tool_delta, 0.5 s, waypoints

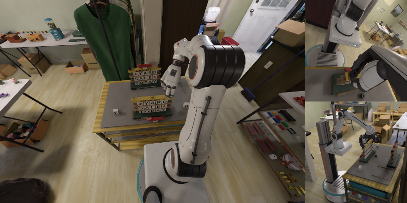R 133 546 481, 0 100 0, -44 0 -90, 23, tips 19 42 176, 33 88 179, 9 85 178, -14 61 79, -31 59 72. Base. Head -6 53. Camera 798, 0 80 60, 100 0 0

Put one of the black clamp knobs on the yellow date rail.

R502500501499500447520t502491500i500509500m500512500r501497506l500497506 B500501500
